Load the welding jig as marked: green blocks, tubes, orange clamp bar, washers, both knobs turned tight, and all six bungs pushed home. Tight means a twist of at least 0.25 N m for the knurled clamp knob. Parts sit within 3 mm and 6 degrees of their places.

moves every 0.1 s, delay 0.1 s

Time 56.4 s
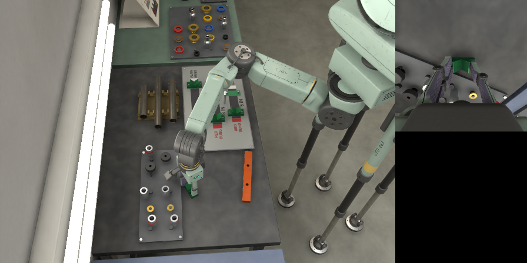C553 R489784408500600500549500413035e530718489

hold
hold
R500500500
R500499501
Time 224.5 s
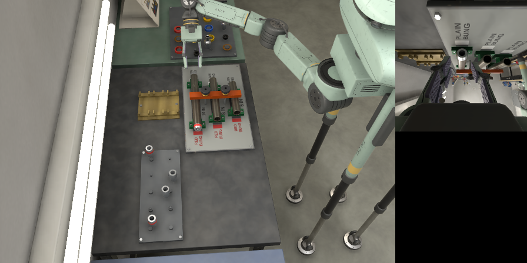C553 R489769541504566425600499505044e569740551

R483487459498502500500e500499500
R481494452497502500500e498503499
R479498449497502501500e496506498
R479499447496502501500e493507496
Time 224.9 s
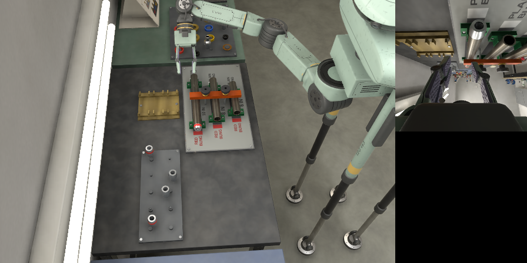C553 R483765526502564423600499503044e568740550

R480499448496502500500
R480500448496502500500
R480502449497502500500
R479504449497502501500
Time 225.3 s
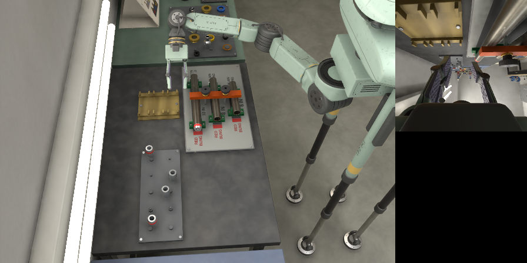C553 R474765502500560420600500500044e563743548

R479504449497503501500
R480505448496503500500
R480505449496502500500
R479505449497502500500
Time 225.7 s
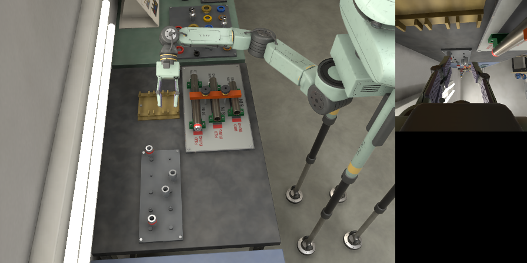C553 R465767480498556417600500497044e555747543

R480505450497502501500e479503485
R480505449497502500500
R480506450497502500500
R481506453497502500500
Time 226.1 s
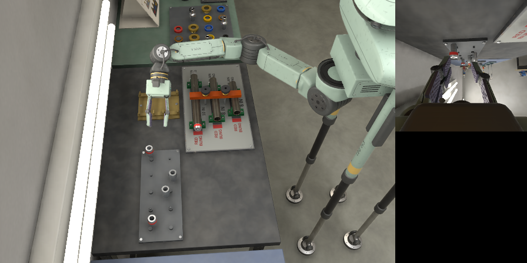C553 R457769459496552415600499495044e546748535

R485506463497502501500
R489504474
R494502488
hold
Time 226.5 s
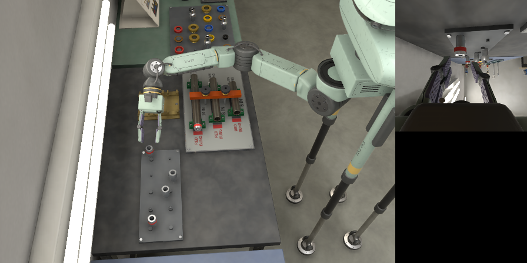C553 R453770448495550414600500494044e541750530

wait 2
R500500500
R500502500
R500509500
R500518500
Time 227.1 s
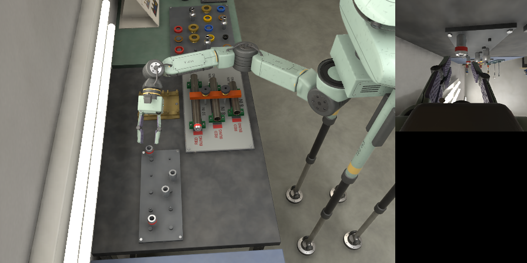C553 R452771448494550414600500493044e541751530

R500523500
R500522500500501500460
R500514500499501500460
R500506500500500500460
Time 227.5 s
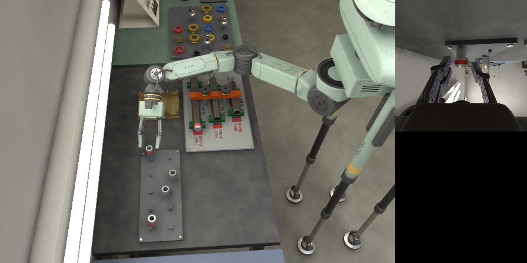C553 R452780448494550414600500493041e542756529

R500501500500500500461
hold
hold
hold
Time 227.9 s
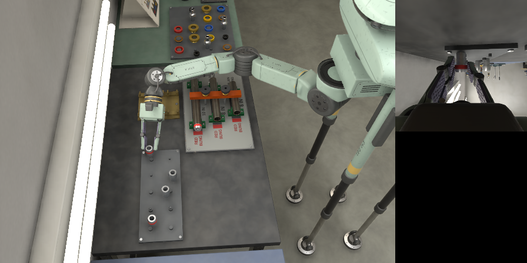C553 R453780447494550413600500493028e542756529

hold
hold
R501495500
R503489501502500500500
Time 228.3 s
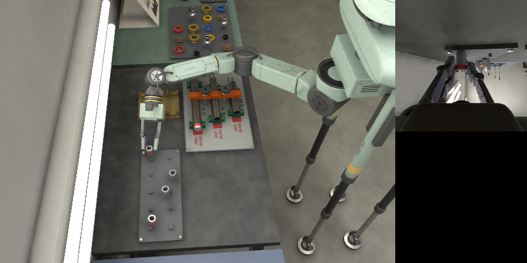C553 R453780447494550413600500493027e542756530

R509485503507500500500
R517483505512500501500
R524485506516499501500
R529487507518499500500
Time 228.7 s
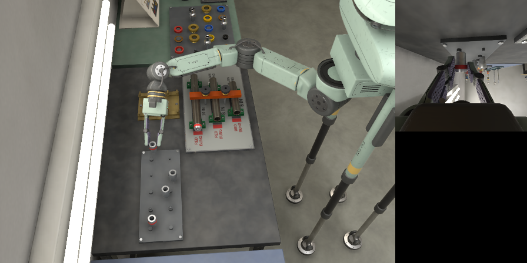C553 R459774449493562422600502493027e545745534

R530489508519499500500e512455512
R530489509520499500500
R529489508520499500500
R529489507519499499500
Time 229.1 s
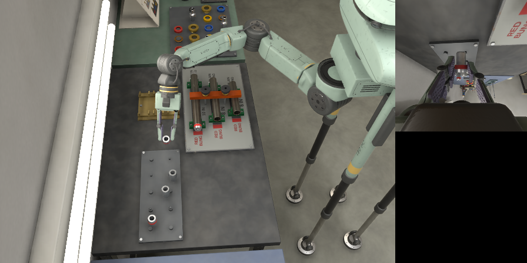C553 R471769452493581442600504494027e550727538

R529488508519499499500
R529487509520498499500
R529488508520498500500
R529489507519499499500e505475493
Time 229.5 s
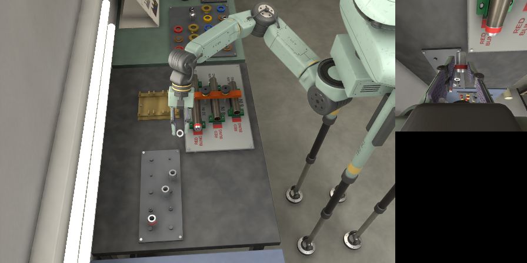C553 R483764456494594467600505497027e554710537

R530490508519499499500e500491495
R530493508519499499500e495500496
R531497509520498499500e494497494
R531501508520498499500e493497493
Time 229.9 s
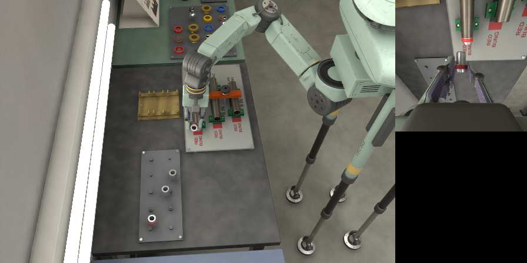C553 R495762459495600493600505500027e554707535

R530506508520499499500e491497491
R528510507520499499500e491491488
R525516507520499498500
R521521506520499498500
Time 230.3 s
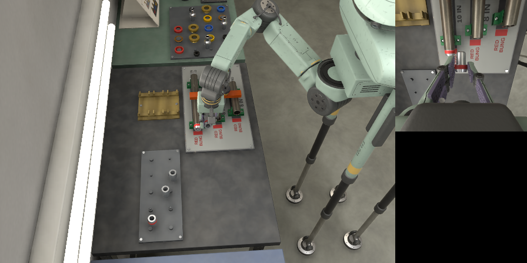C553 R507766463496598522600504503027e550703530

R518525505519499499500
R516525504518499499500
R513520504515499499500
R509514502510499499500
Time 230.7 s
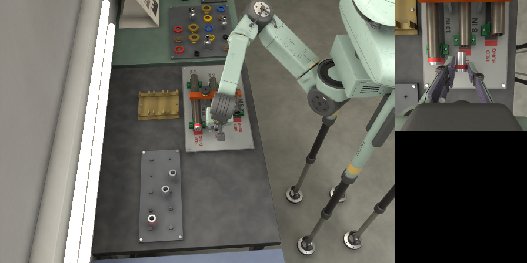C553 R514775465497589546600501505027e543699520

R504507501505500499500
hold
R500500500500500500500
hold
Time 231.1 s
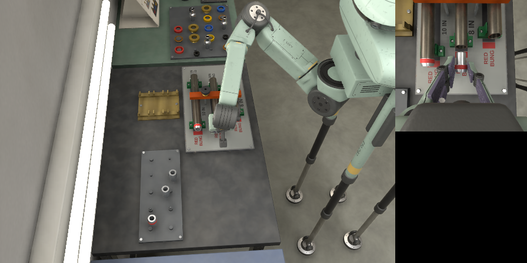C553 R515777465497587550600500505027e541700518

R500499501
R499499504
R499499509
R500499512
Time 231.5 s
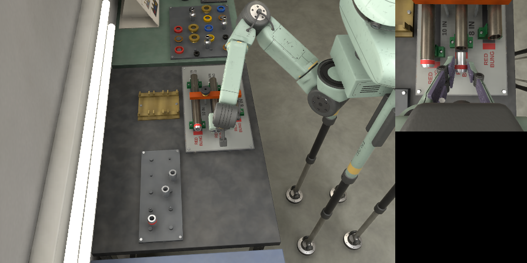C553 R514777467497587549600500506027e543699520

R500499514
R499499514
R499499513
R499500513
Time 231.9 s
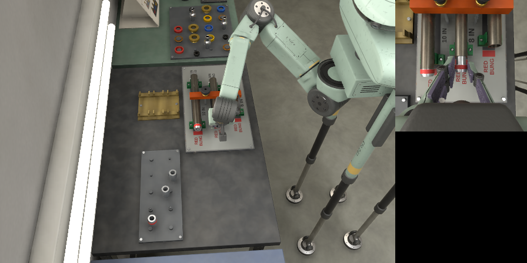C553 R514777472497587549600500505027e546699524

R499500513
R499500511
R499500508
hold
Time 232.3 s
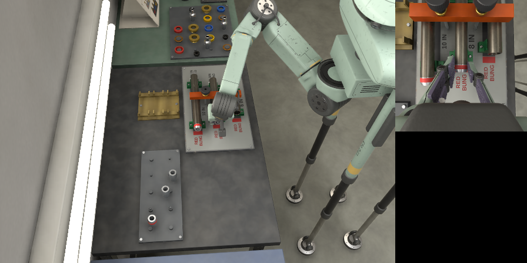C553 R514777475497587549600500506027e549699526

hold
R500500501
R500500498
R500500498
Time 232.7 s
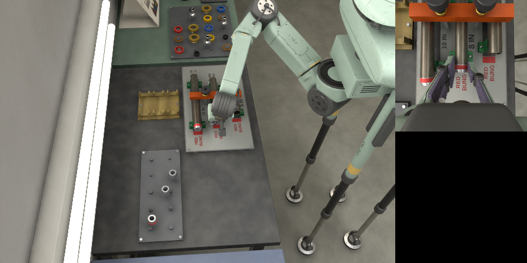C553 R514777475497587549600500505027e549699526

R500500498
hold
hold
R500500500499500500516
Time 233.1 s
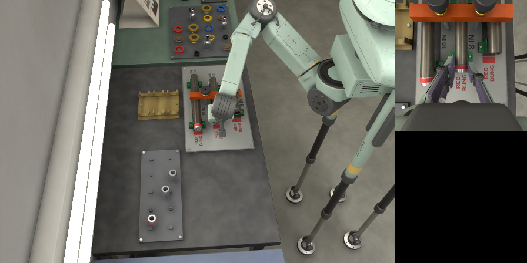C553 R514777475497587550600500505027e548699526

hold
hold
R500499500
R500494497
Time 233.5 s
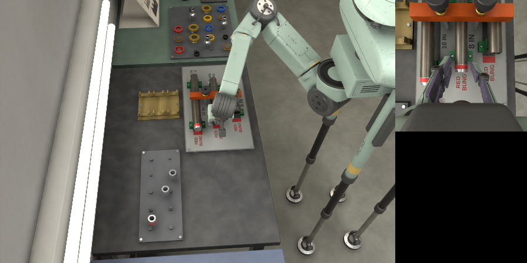C553 R514777475497587549600500505043e549699526

R500488493500499500500
R495482482500496501500
R488480471500492501500
R480484460500487501500
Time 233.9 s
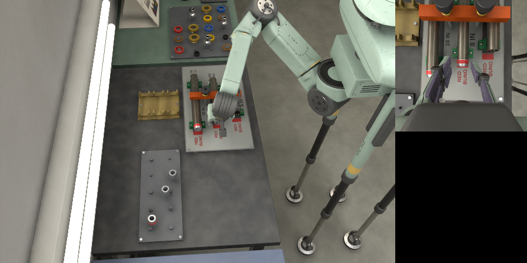C553 R512770468493587549599501511043e546696521

R474490454500483502500
R471495450501481502500
R470498450501481503500
R470499450502481503500
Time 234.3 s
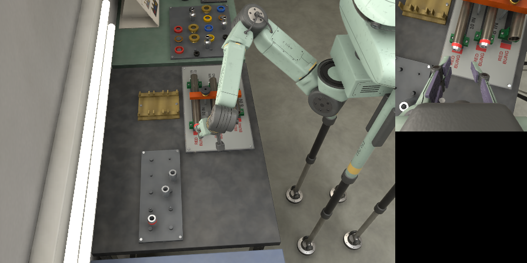C553 R501767449480586546594503535043e535697506

R469499449502480503500
R469500449503480503500
R469501450504481504500
R469502449505481504500
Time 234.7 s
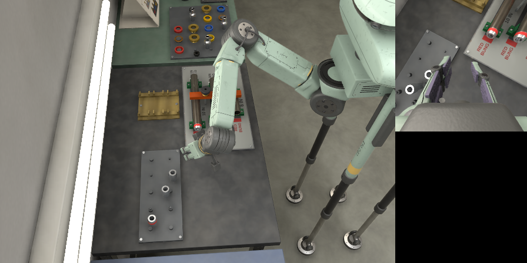C553 R488767428465583543581504559043e528699489

R469503448506481505500
R469504449506481505500
R471505453506482504500
R477505462505486503500
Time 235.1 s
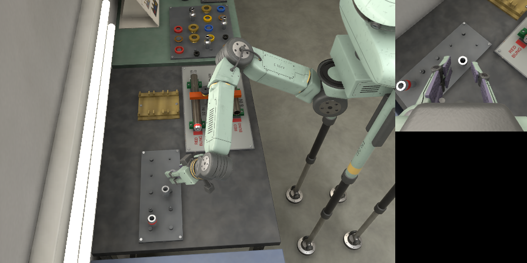C553 R476768407450577539563502578043e523702470

R484506475504491503500
R491503488502495502500
hold
R499500500
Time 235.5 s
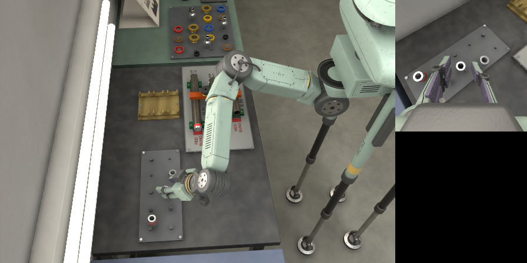C553 R472770400445575538556500583043e523704464

hold
R500502500
R500510500
R500518501
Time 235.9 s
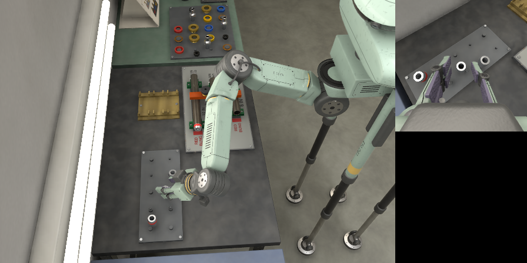C553 R472771400445575537556500583043e522705464

R500523500500499501500
R500521500500499501460
R500514500500500500460
R500506500500500500460
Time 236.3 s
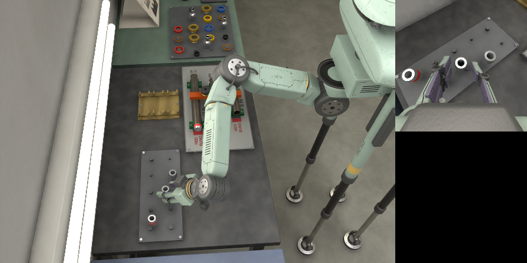C553 R472779401444574537555500583040e521708463

R500501500500500500460
R500500500
hold
hold
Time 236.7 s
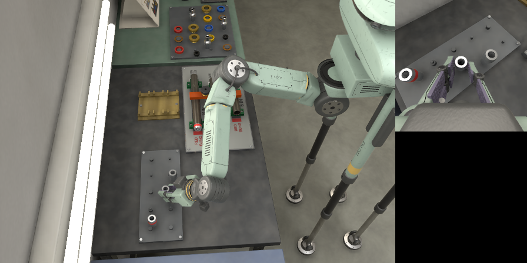C553 R472780401444574537555500583028e521709463

hold
hold
R500494500499500500500
R501485502498501500500
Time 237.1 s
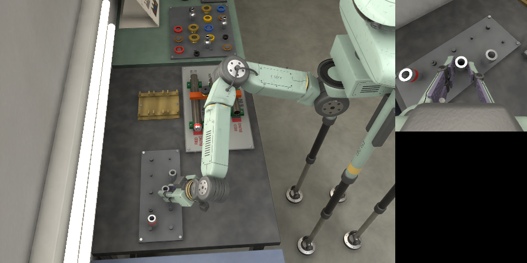C553 R472779401444574537555500583027e521708464

R503472510494502499500
R505463519490503498500e504491540
R508464532486504497500e504500559
R511474543484505495500
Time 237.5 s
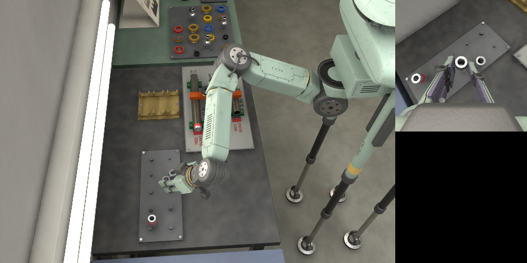C553 R474766407447580528558510581027e523705478

R513485552483506495500
R514490556483506495500
R515493557484506494500
R515494556484506494500
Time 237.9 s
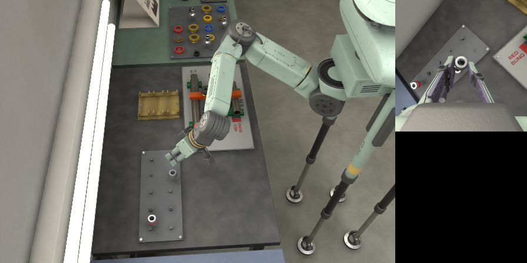C553 R479761429455588512565524572027e532706509

R515493557484507493500
R515493558484507493500e542526562
R515493556485506493500e545526555
R515494556485506493500e550521548
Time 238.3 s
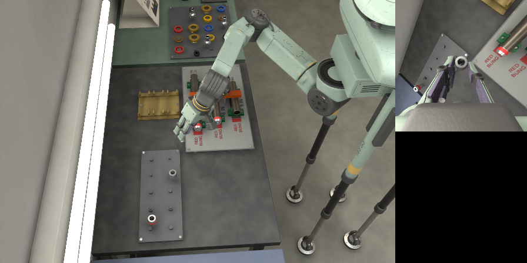C553 R485758452463593495574533559027e549715535

R515494556485506492500e551520541
R515493556485506491500e548524534
R514493556485507491500e544529528
R515493557485507491500e543527523
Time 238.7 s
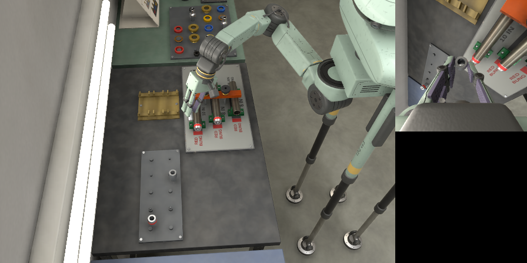C553 R491755476473593477582535544027e570725550

R515493556486506491500e538523517
R515493556486506490500
R515495556486506490500
R514497556487506489500
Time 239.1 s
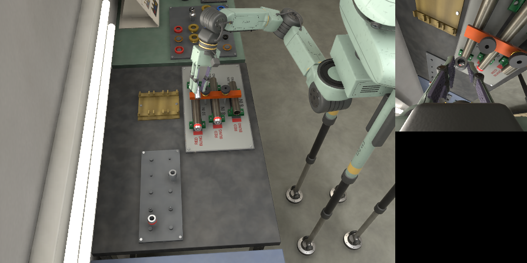C553 R498752498482590460590532530027e584734556

R514503556487506489500
R514509553487505489500
R514518552487505489500e515512502
R513523550487505488500e514501502
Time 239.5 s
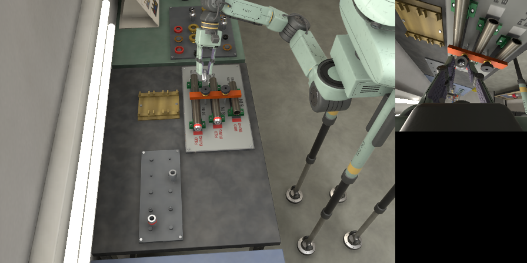C553 R503754518490584446595523519027e590740557

R514528550487505487500e510495501
R512530546488505488500e504492501
R511535540489505488500e497500500
R508537528491504490500e495504499
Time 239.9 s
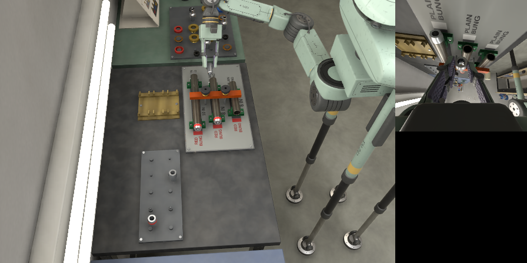C553 R509768540500572430599507508027e594740558

R505533514494502493500e496503499
R503523503497501496500e497503500
R501511498e499506500
Re500503500
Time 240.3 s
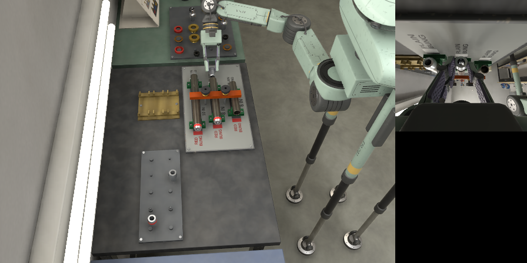C553 R510778543504567426600500505027e593742558

hold
hold
R500499496
R500498492500499499500
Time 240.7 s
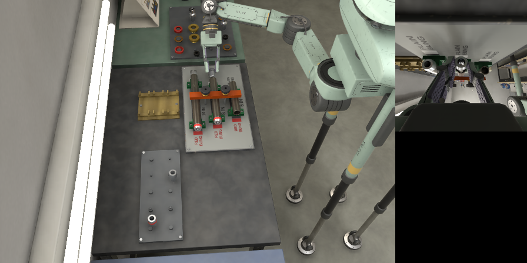C553 R510778543503567426600500505027e593742558

R501498489
R501499487
R501499487
R501499487
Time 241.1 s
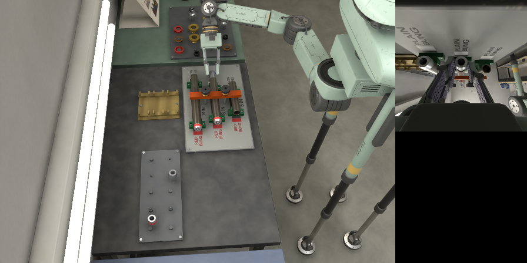C553 R510778538505567426600500506027e594742558

R500500486
R500500486
R500500489
R500499492
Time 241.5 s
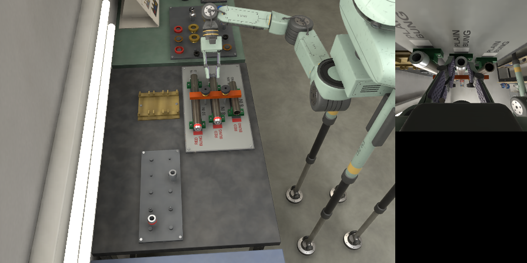C553 R511778533505567426600500506027e596742558

R500499495
hold
hold
R500499499
R500499502
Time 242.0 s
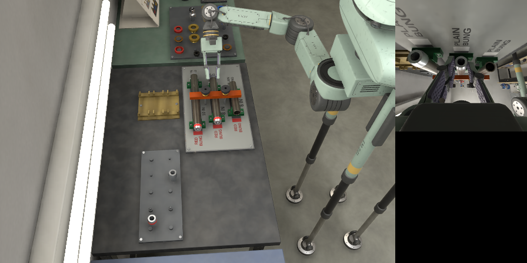C553 R511778533505568427600500506027e596742558

hold
R500499502
hold
hold
R500499501500500500516
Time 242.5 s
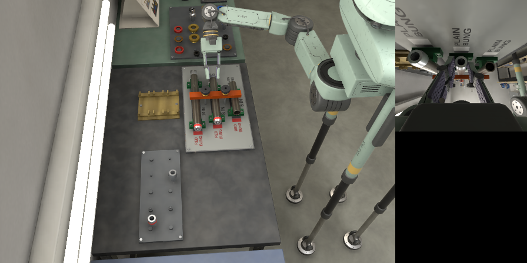C553 R511778533505567426600500506027e596743558

R500499500
hold
R500500500
R500496505
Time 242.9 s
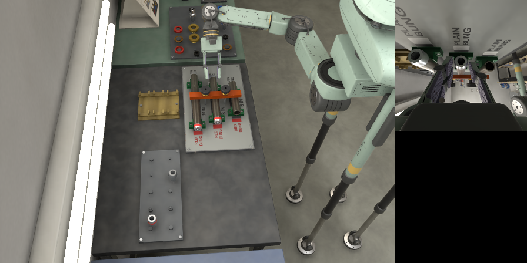C553 R511777533505567426600500506043e596743558

R499490509
R497481507
R494474499
R490471481500501500500
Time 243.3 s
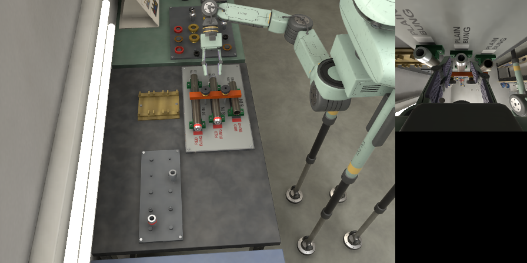C553 R510772535505567426600500506043e594739558

R486473463499501500500e494486499
R483475450499501500500e492486499
R483478447499501500500
R483482446499502500500
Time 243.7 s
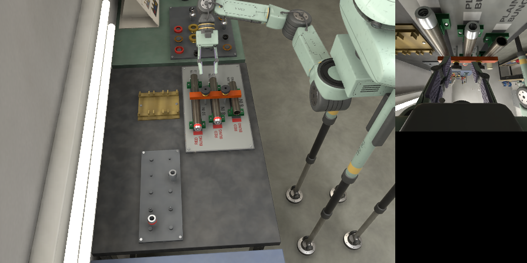C553 R504761520504567426600500505043e590734557

R483487446
R482494443499502501500e483497496
R481501442e481498495
R481506444498502500500e477499494
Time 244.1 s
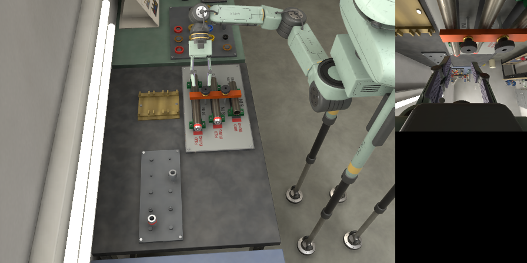C553 R497757497502566425600500503043e583732555

R481506444
R482507444499502500500
R482507442499502501500
R481507443499502501500
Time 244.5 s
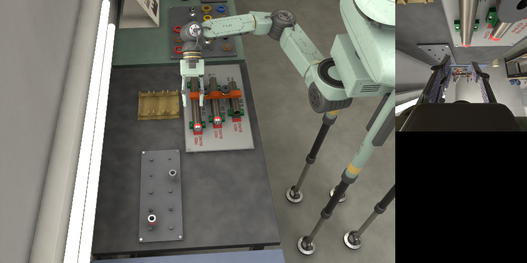C553 R489759474501565424600499501043e571732551

R481507444e467499484
R481507443499502500500e467496482
R481507443e466495479
R481507442499502501500e466497477
